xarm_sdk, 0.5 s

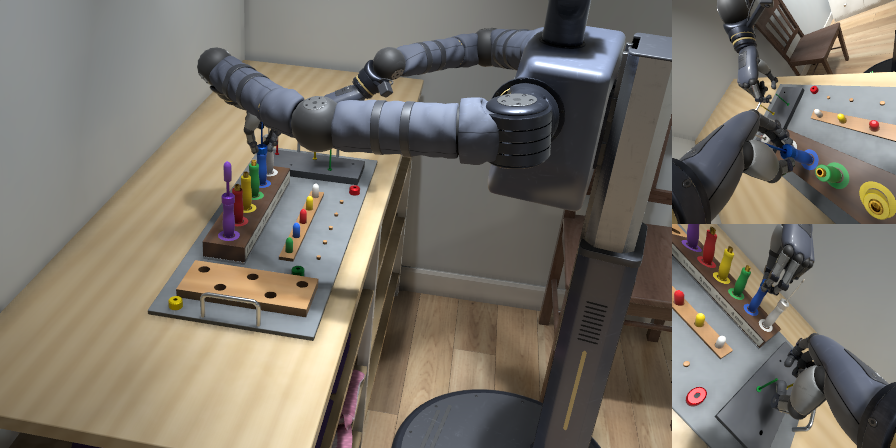R 540 -137 103, 11 6 -99, 87 47 13, 12, tips 18 27 106, 17 66 108, 7 43 74, -10 40 66, -21 40 59. L 624 40 140, 3 -2 -100, 42 91 0, 16, tips 14 -31 124, 24 -63 126, 6 -63 125, -10 -43 56, -22 -41 51. Base. Camera -101 1437 854, 31 -81 -50, -92 -39 5
right.set_servo_cartesian([540.3, -137.1, 102.8, 172.6, -0.1, 118.4])
right.set_gripper_position(109)
right.move_thumb(17.5, 27.5, 106.5)
right.move_index(17.3, 66.4, 107.8)
right.move_middle(6.6, 43.2, 73.6)
right.move_ring(-9.9, 40.5, 66.2)
right.move_little(-21.3, 39.5, 59.2)
left.set_servo_cartesian([623.6, 40.0, 139.7, -179.8, 2.0, 155.3])
left.set_gripper_position(145)
left.move_thumb(13.7, -31.3, 124.0)
left.move_index(24.2, -62.7, 125.7)
left.move_middle(6.5, -62.5, 124.6)
left.move_ring(-10.1, -42.6, 55.7)
left.move_little(-21.9, -41.4, 50.9)
base.move(0.0, 0.0, 0.0)

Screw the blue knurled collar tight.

right.set_servo_cartesian([540.0, -137.1, 103.0, 172.6, -0.1, 118.4])
right.set_gripper_position(113)
right.move_thumb(17.5, 27.5, 105.9)
right.move_index(17.0, 66.3, 107.7)
right.move_middle(6.6, 43.2, 73.7)
right.move_ring(-9.9, 40.5, 65.5)
right.move_little(-21.1, 39.5, 59.2)
left.set_servo_cartesian([620.4, 40.2, 140.3, -180.1, 1.9, 188.0])
left.set_gripper_position(218)
left.move_thumb(13.1, -27.3, 124.3)
left.move_index(24.1, -66.5, 125.8)
left.move_middle(6.6, -67.3, 125.1)
left.move_ring(-10.6, -42.1, 55.7)
left.move_little(-21.4, -41.4, 50.9)
